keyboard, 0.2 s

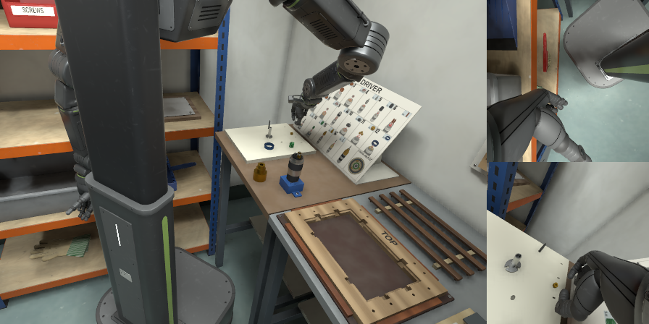R 244 497 1055, 0 100 0, -13 0 99, 11, tips 14 23 91, 15 56 91, 5 37 63, -8 34 55, -18 33 50. L -480 750 745, -36 58 -73, -12 -81 -58, 81, tips 13 10 103, 18 -89 104, 3 -90 105, -11 -90 102, -24 -88 86. Base. Camera 1375, 5 55 83, 100 -9 0

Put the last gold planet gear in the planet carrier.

R> d2 f20 w13 e8
